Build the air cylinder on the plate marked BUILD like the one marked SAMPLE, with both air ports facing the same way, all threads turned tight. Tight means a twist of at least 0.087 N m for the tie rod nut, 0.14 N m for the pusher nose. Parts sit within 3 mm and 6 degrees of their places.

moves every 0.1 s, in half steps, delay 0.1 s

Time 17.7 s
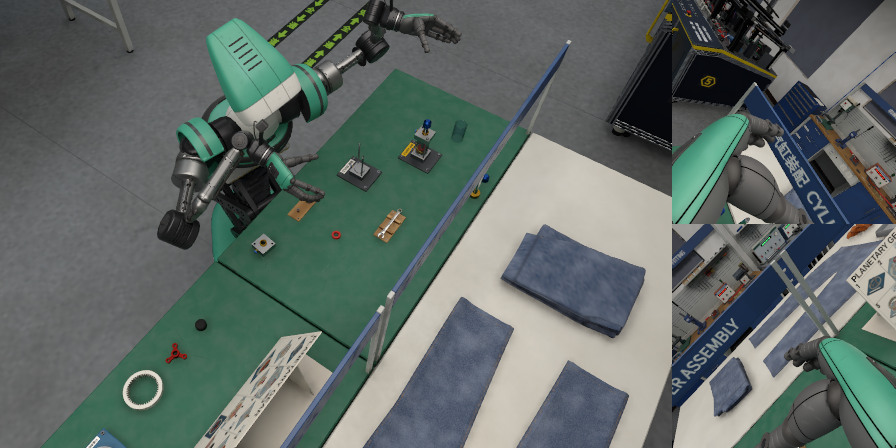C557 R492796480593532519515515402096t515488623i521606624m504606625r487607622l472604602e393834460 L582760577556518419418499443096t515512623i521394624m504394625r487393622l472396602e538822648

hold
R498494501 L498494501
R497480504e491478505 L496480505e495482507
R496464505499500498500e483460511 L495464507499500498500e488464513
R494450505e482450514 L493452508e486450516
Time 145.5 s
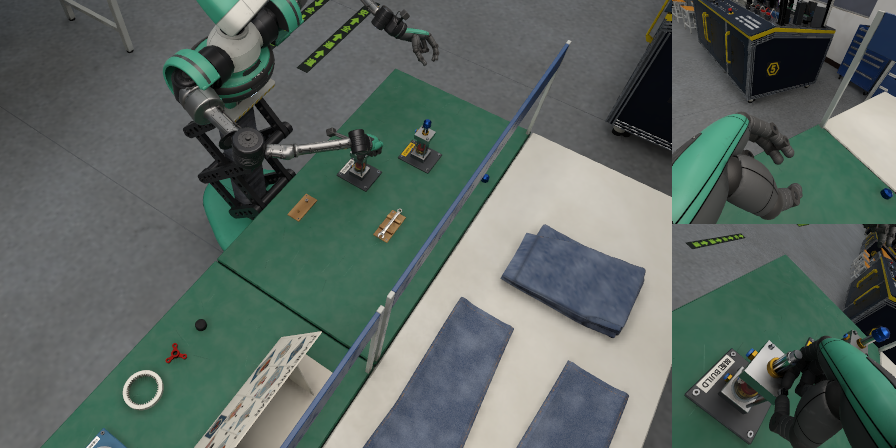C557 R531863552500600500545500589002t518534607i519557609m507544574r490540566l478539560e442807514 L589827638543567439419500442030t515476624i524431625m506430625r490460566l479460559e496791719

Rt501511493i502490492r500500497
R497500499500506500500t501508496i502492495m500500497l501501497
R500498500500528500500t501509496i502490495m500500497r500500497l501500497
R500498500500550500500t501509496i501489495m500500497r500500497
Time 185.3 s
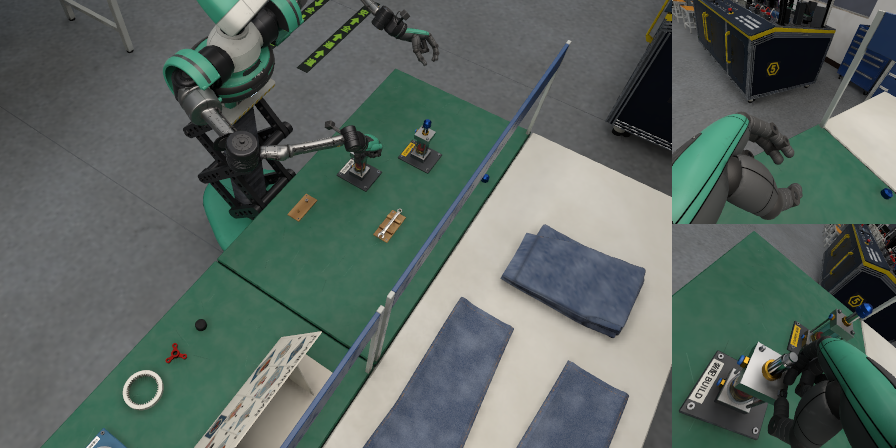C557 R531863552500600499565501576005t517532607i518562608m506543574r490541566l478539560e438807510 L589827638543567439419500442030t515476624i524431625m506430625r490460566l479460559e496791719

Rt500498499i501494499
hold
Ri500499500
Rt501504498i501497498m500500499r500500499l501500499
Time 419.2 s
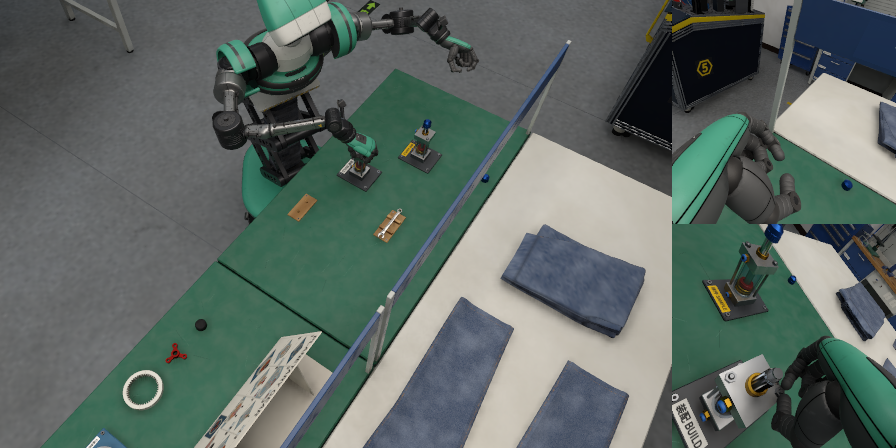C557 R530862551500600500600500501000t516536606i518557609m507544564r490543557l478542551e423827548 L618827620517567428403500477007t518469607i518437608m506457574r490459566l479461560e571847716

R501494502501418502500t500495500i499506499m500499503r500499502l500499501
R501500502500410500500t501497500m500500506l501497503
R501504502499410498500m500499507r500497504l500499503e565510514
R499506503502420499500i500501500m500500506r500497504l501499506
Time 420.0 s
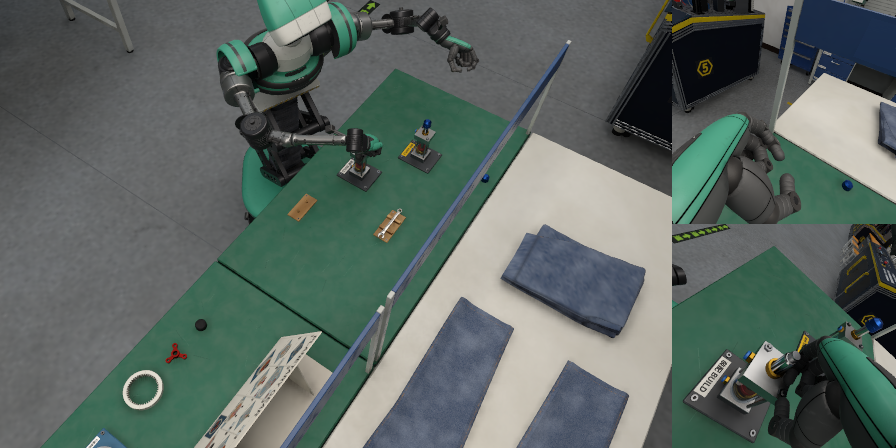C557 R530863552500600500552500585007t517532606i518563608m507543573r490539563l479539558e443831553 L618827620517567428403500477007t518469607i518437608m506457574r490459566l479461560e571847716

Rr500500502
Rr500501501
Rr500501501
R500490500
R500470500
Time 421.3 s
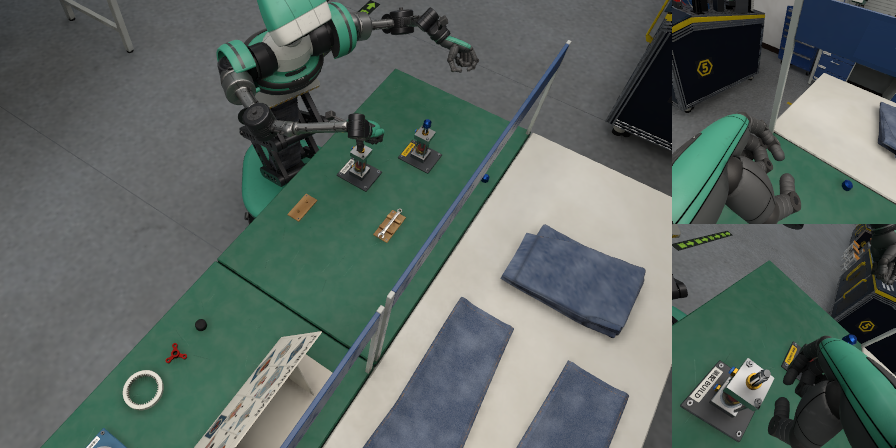C557 R530847552500600500551500586007t517532606i518563608m507543574r490540566l479539559e446823555 L618827620517567428403500477007t518469607i518437608m506457574r490459566l479461560e571847716

hold
Lt500500501i500499502m500499501
Lt500507508i499491511m500499511
Lt501519517i501476517m499485535
Lt500533516i504465513m498463547
Lt498533509i504469505m500442538
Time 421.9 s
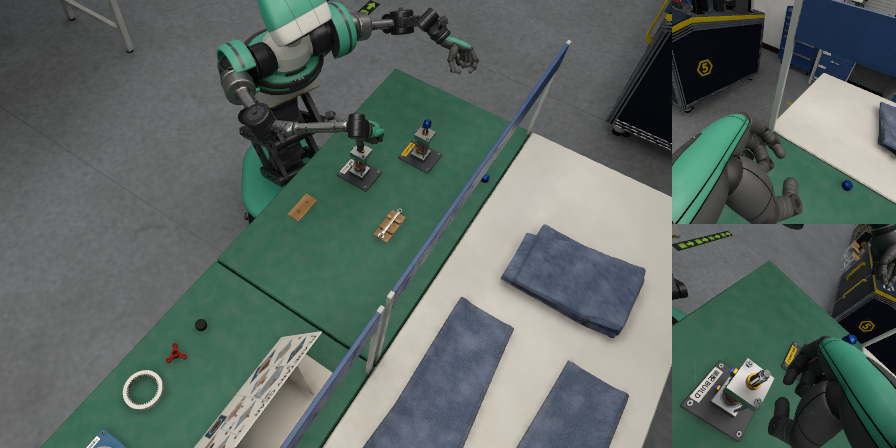C557 R530847552500600500551500586007t517532606i518563608m507543574r490540566l479539559e446823555 L618827620517567428403500477020t518476615i517426620m506456588r490459566l479461560e571847716

Lt498524501i505485500m501455517
Lt497513498i504493499m502471503
Lm501488499
hold
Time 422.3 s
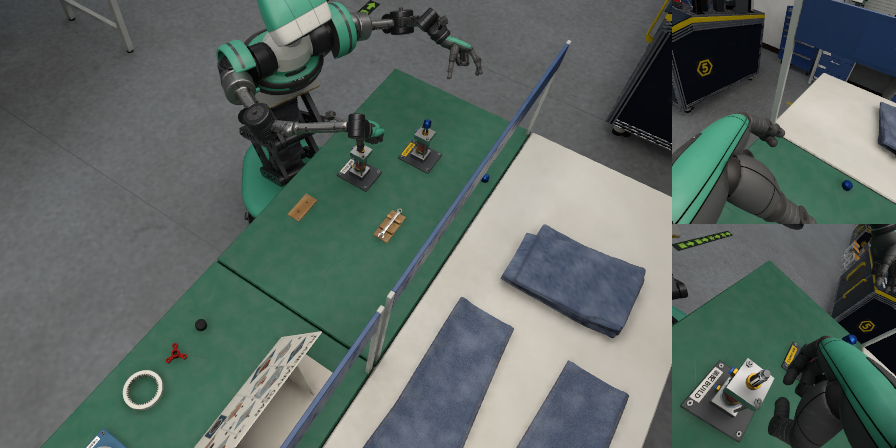C557 R530847552500600500551500586007t517532606i518563608m507543574r490540566l479539559e446823555 L618827620517567428403500477096t516511623i523395625m506397626r490459566l479461560e571847716

hold
Le500506496
Le502518486
Le503528479
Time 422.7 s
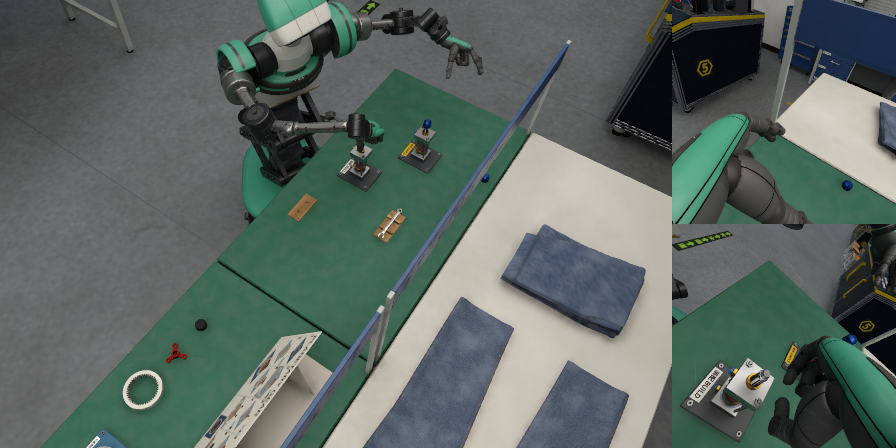C557 R530847552500600500551500586007t517532606i518563608m507543574r490540566l479539559e446822555 L618827620517567428403500477096t515512623i524394624m506394625r490459566l479461560e572848715

Le503532474
hold
Le502510490
hold
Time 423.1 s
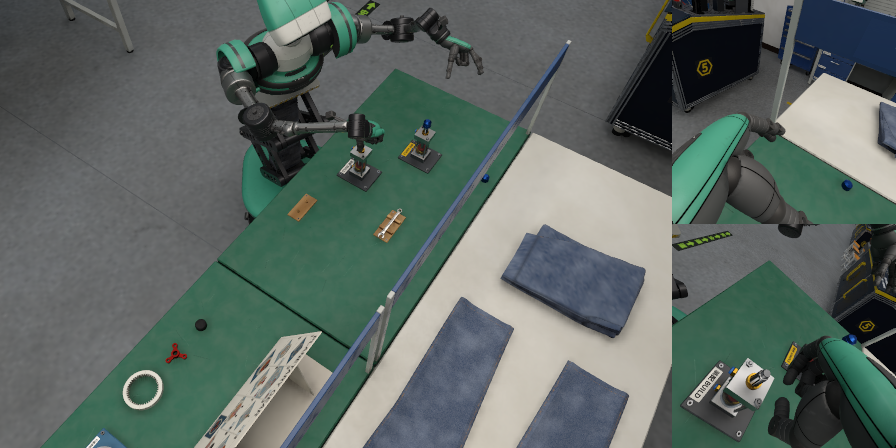C557 R530847552500600500551500586007t517532606i518563608m507543574r490540566l479539559e446822555 L618827620517567428403500477096t515512623i524394624m506394625r490459566l479461560e572853711

hold
hold
R492498497500506500500 L506512486503502501500t500490501i500505501m500506500
R485498492501514502500 L513526469504504500500t500484501i500510501m500511500
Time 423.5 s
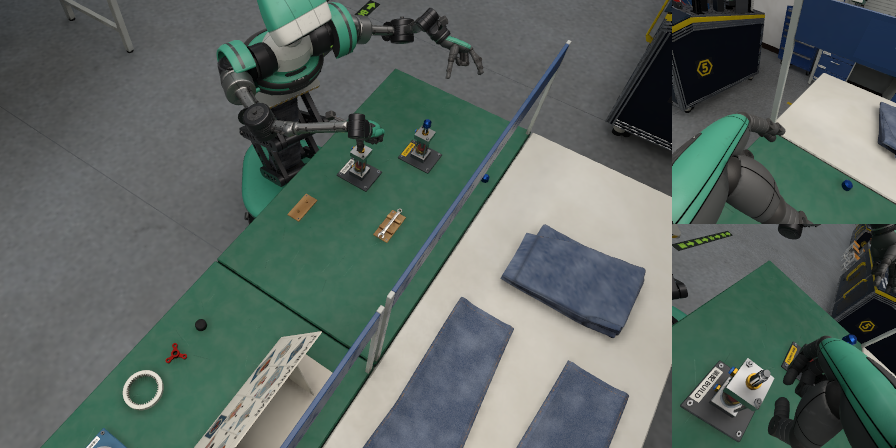C557 R530847552500600500551500586007t517532606i518563608m507543574r490540566l479539559e446823555 L618827620517567428403500477096t515512623i524394624m506394625r490459566l479461560e572854710

R478496487504520503500 L519538450507506501500t500484501i500514501m500513500
R473494482506524504500 L524548436510510502500t500487500i500512500m500512500
R467492479509530504500 L528556432510510502500t500486500i500511500m500512500e518470473
R464492478509534504500 L533560427510510502500t500486500i500511500m500512500e518512442
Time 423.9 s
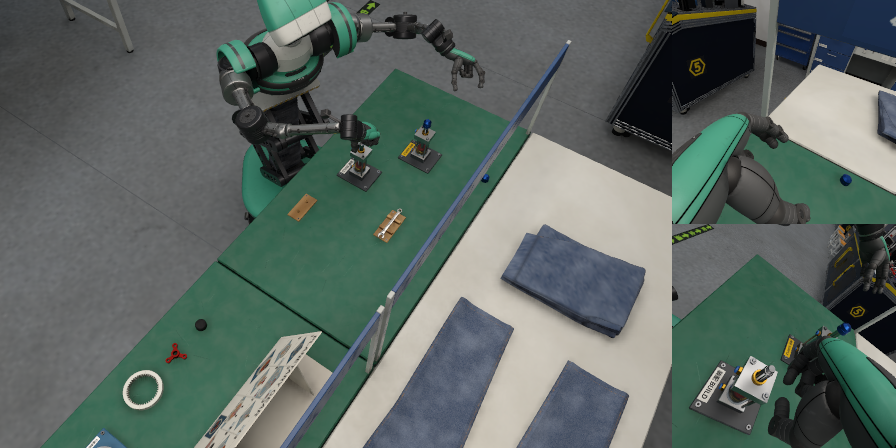C557 R525846549498600503562499578007t517532606i518563608m507543574r490540566l479539559e440823552 L622835610512571431402500482073t515495624i524409626m506407625r490459566l479461560e575847710

R462492479509536504500 L533562423512510501500t500493500i500511500m500512500e514538421
R461492477507536505500 L531562419512510501500t500496500i500511500m500511500e510540414
R461492477507534505500 L530562418512512501500t500498500i500505500m500505500
R461492477509534504500 L529562420512512501500i500504500m500504500
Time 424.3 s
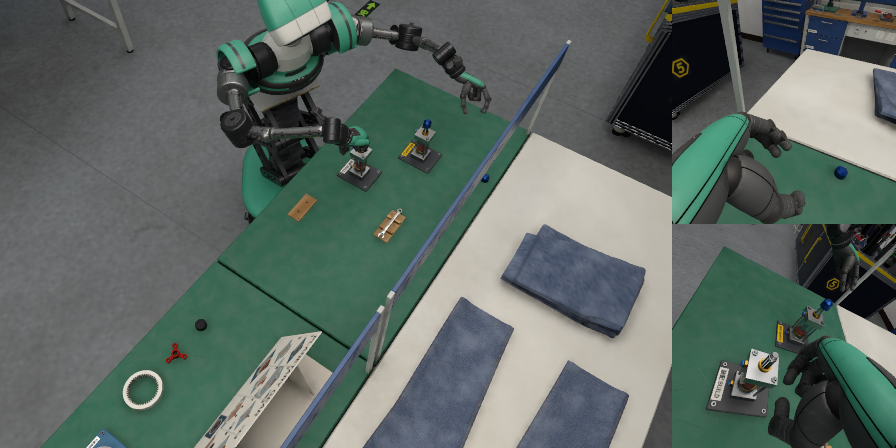C557 R516844544496599510583498556007t517532606i518563608m507543574r490540566l479539559e425825548 L630850592505578438400500491045t515483624i524424626m506423625r490459566l479461560e578853690

R461490477509536504500e445494497 L529560420511510499500t500499500m500501500
R461492477507536505500 L529562420511510499500t501490499i499507499m500506499r500500498l500500498
R461492477509534504500 L531562419511510499500t500499500i500501500m500501500r500501500l501500500
R461494477509534504500 L530562422511510499500i500499500l500500501
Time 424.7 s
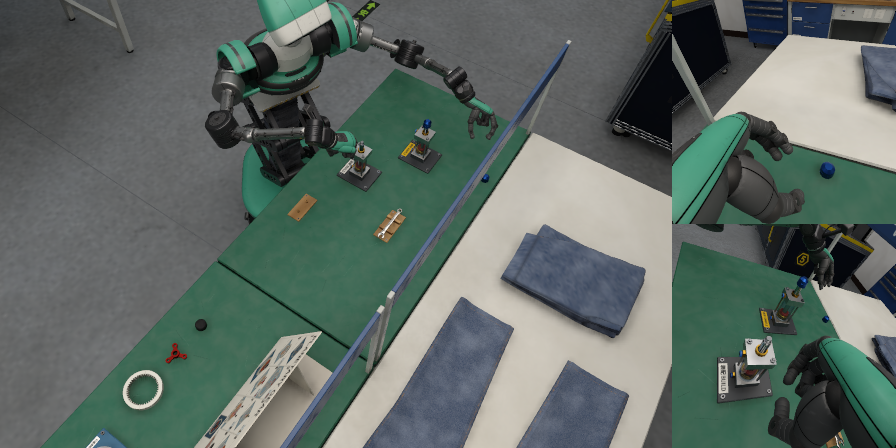C557 R508842539496598518595498532007t517532606i518563608m507543574r490540566l479539559e414824548 L636864575500584445400499499035t515478624i523429625m506427625r490460565l479461559e576856671

R459492476509536504500 L526556428510510497500r500500501l500500501
R459490476508536503500 L522548437510508497500
R460490478509534500500 L517536453508506498500
R460492478509534500500 L511526465504504498500
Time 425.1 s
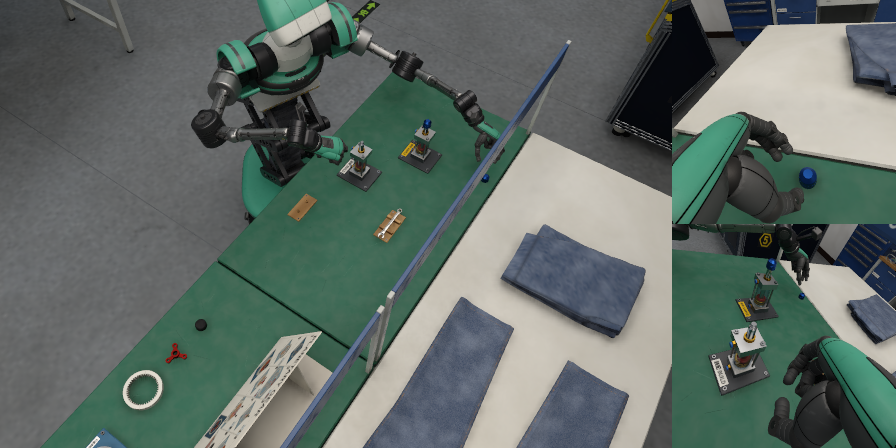C557 R499841534500597525600499505007t517532606i518563608m507543574r490540566l479539559e402824549 L642876561496588452400500507040t515481624i524426625m506426625r490460566l479461560e573853655

R460492478509536500500 L506514481
R461492480509536500500e449496515
R461492480509534500500e452496516
R460492478508534498500e453498517 Le500496500
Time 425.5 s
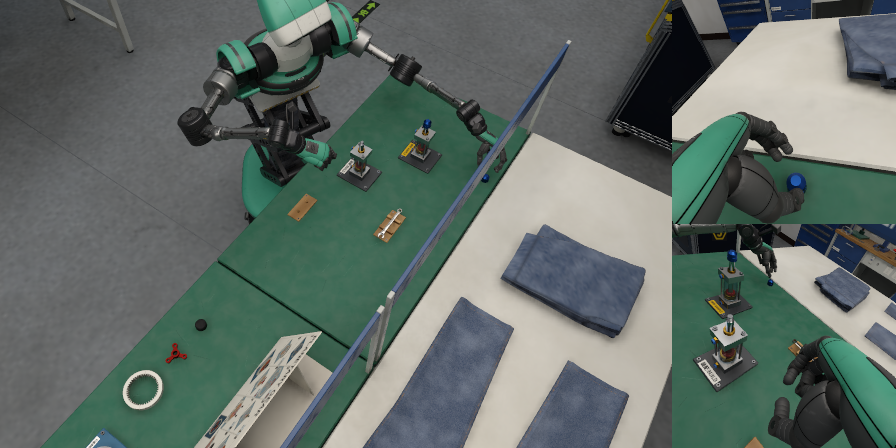C557 R491839530508595531598499478007t517532606i518563608m507543574r490540566l479539559e391824552 L643879558496588453400500508040t515481624i524426625m506426625r490460566l479461560e572853652

R459492476510536497500
R458490479509536495500 L500496500500500500500
R458494479507534496500 L498502501
R460492478507534496500
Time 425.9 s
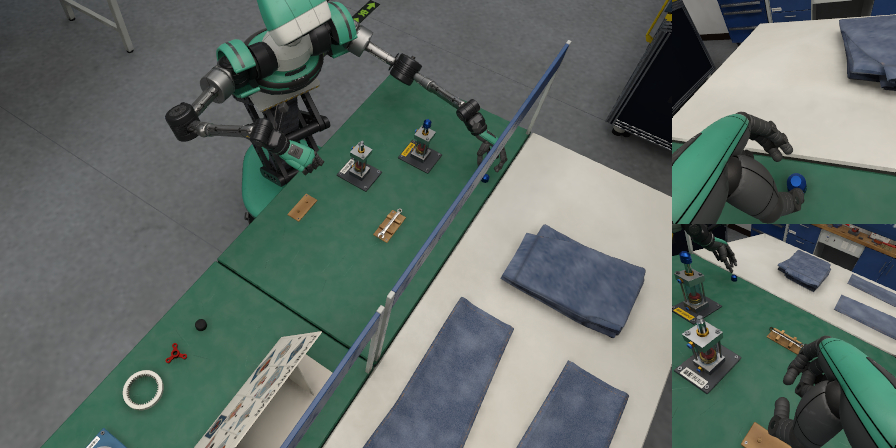C557 R483838526518593533590499456007t517532606i518563608m507543574r490540566l479539559e384824556 L643879558496588453400500508040t515481624i524426625m506426625r490460566l479461560e572852652

R461492480507534496500
R459492481506536495500
R458492479508536494500
R458492479508534494500
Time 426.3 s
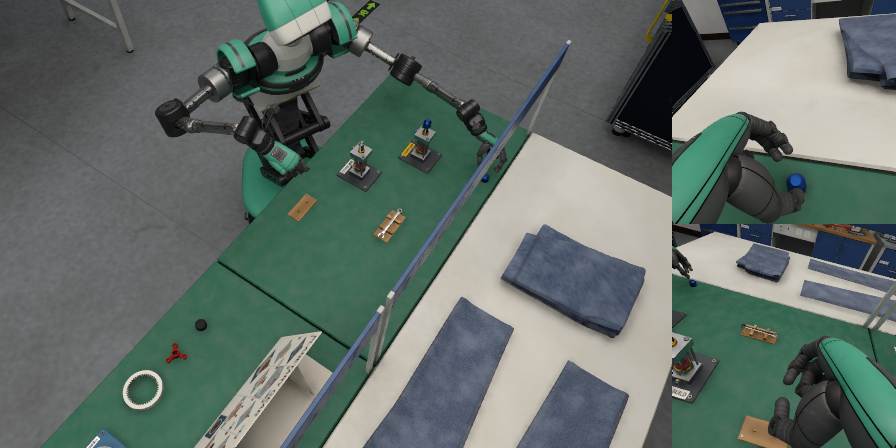C557 R474836520531590531572499431007t517532606i518563608m507543574r490540566l479539559e373825562 L643879558496588453400500508040t515481624i524426625m506426625r490460566l479461560e572852652

R459492481506534495500
R461492480505536493500
R461492480504536491500
R459492481503534492500
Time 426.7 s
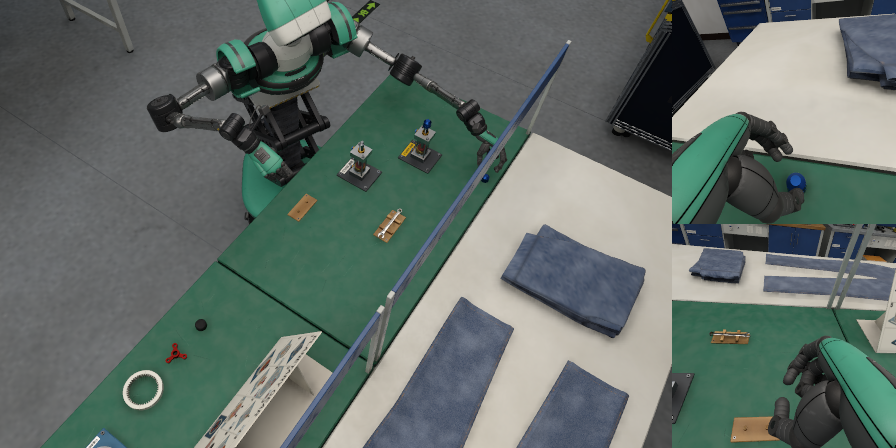C557 R466834516542587526554499416007t517532606i518563608m507543574r490540566l479539559e367826567 L643879558496588453400500508040t515481624i524426625m506426625r490460566l479461560e572852652

R459492481503534492500
R460494482503536492500
R460494482503536492500
R459492481503536492500
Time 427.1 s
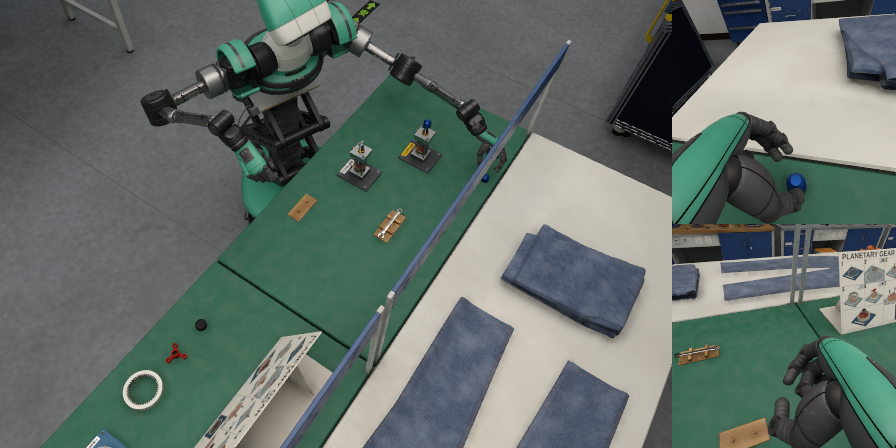C557 R458833511554583515530498405007t517532606i518563608m507543574r490540566l479539559e361827573 L643878558496588453400500508040t515481624i524426625m506426625r490460566l479461560e572852652

R460492482501536493500
R460492482500534491500
R460492482498534492500
R461494481498536492500
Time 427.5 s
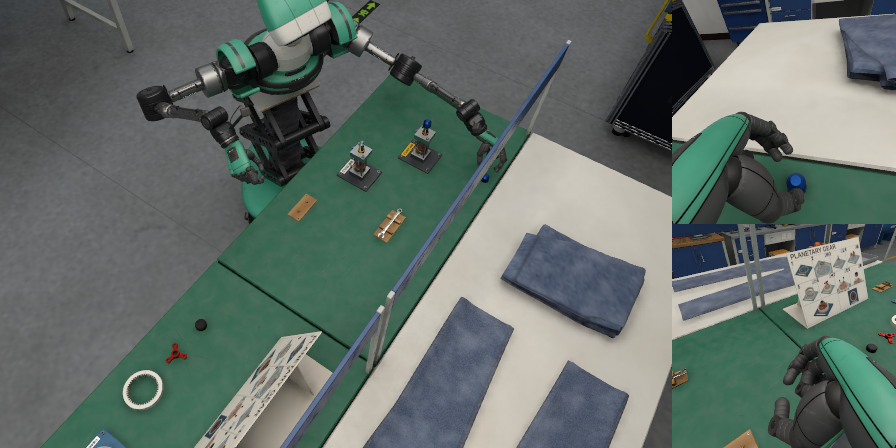C557 R448831506562578498500498400007t517532606i518563608m507543574r490540566l479539559e355827581 L643879558496588453400500508040t515481624i524426625m506426625r490460566l479461560e572852652

R461494481498536492500e488506515
R462494483499534489500e491508513
R462492483499534489500
R462492483498536492500
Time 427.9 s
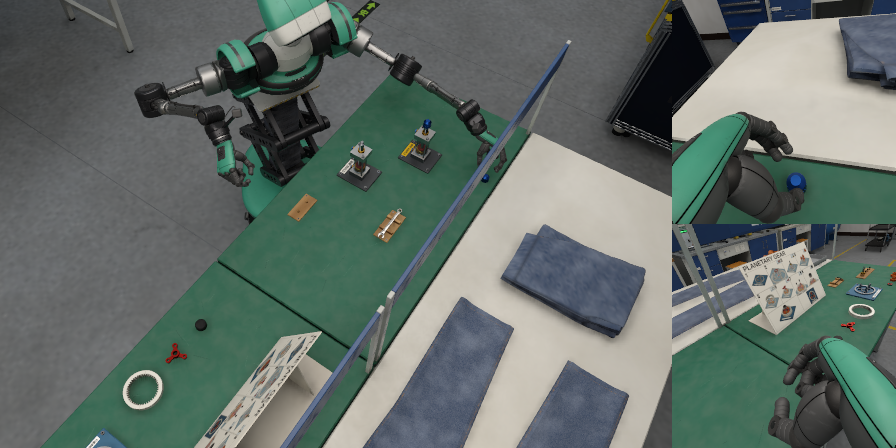C557 R440829502565573481474498404007t517532606i518563608m507543574r490540566l479539559e353828584 L643879558496588453400500508040t515481624i524426625m506426625r490460566l479461560e572852652

R462492483498536492500
R465494484498532492500
R469496484499528494500
R476496488499524494500
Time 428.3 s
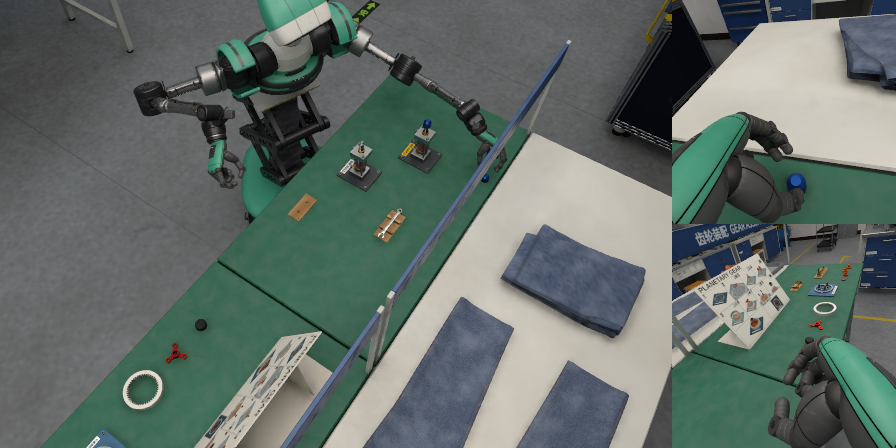C557 R433828498563569465452499412007t517532606i518563608m507543574r490540566l479539559e352828585 L643878558496588453400500508040t515481624i524426625m506426625r490460566l479461560e572852652

R482496491500518496500
R488496495501512497500
R494498496
R497498499500502500500
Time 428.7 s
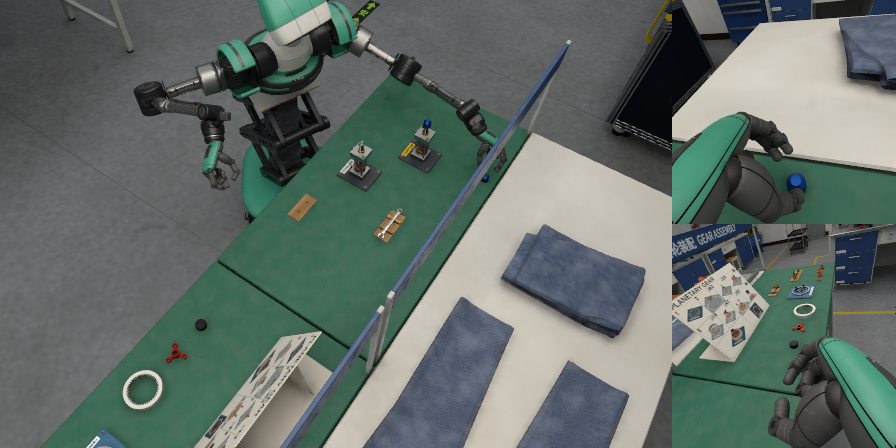C557 R428827495560567456440501420007t517532606i518563608m507543574r490540566l479539559e353828585 L643878558496588453400500508040t515481624i524426625m506426625r490460566l479461560e572852652

hold
hold
L500514500
L500528500
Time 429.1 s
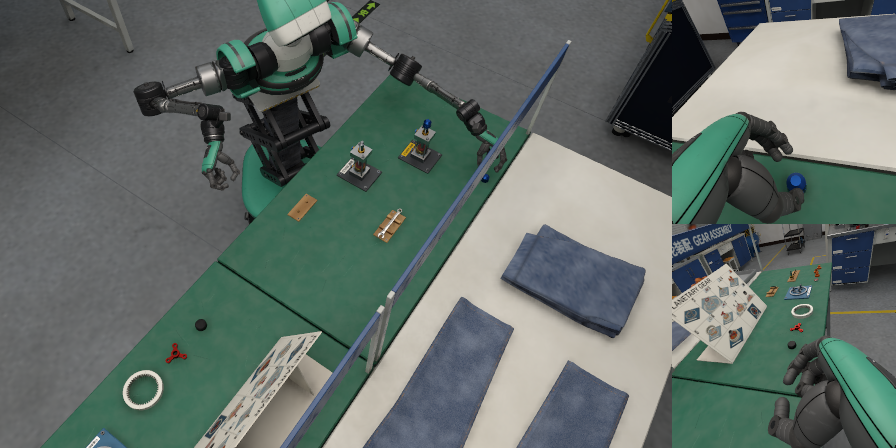C557 R428827495559567456440501420007t517532606i518563608m507543574r490540566l479539559e353828585 L643879558497588453400500508040t515481624i524426625m506426625r490460566l479461560e572852652

L500532500
L499528498
L499524498
L498522496
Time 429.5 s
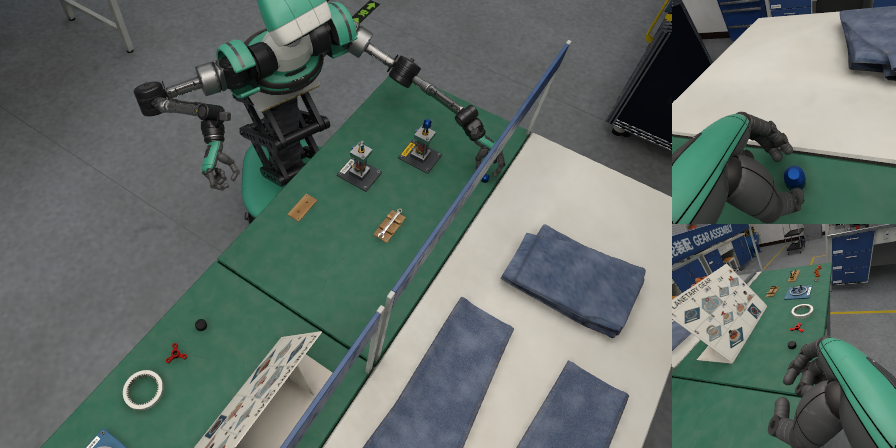C557 R428827495559567456440501420007t517532606i518563608m507543574r490540566l479539559e353828585 L643885557496588453400500508040t515481624i524426625m506426625r490460566l479461560e571854652

L500520496
L500518496
L499512498
L500504500
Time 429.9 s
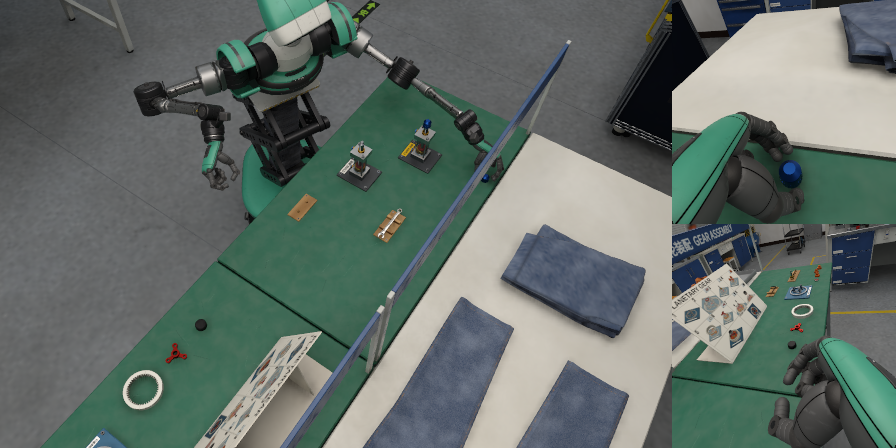C557 R428827495559567456440501420007t517532606i518563608m507543574r490540566l479539559e353828585 L643890556496588453400500508040t515481624i524426625m506426625r490460566l479461560e570855651

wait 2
Lt500497500i500503500m500502500
Lt500495500i500505500m500504500
Lt500495500i500505500
Lt500496500i500505500m500504500
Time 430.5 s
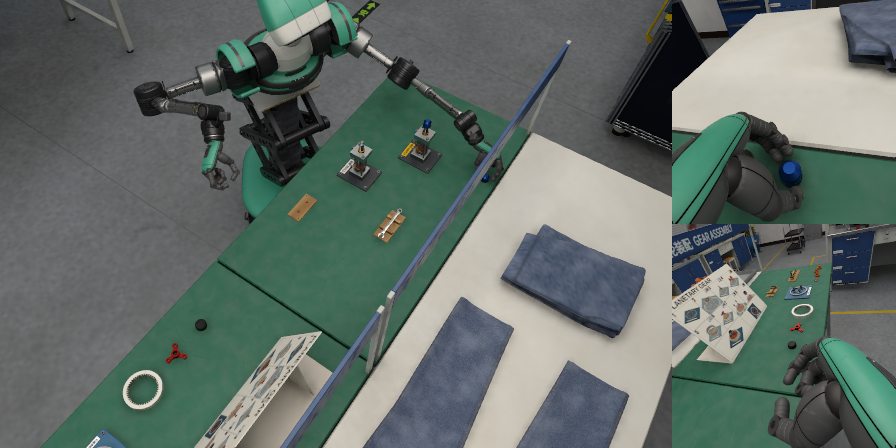C557 R428827495559567456440501420007t517532606i518563608m507543574r490540566l479539559e353828585 L643890556497588453400500508032t515477624i524430625m506429625r490460566l479461560e570855651

Lt500496500i500505500m500504500
Lt500496500i500505500m500504500
Lt500496500i500506500m500504501
Lt500496500i500506500m500504501
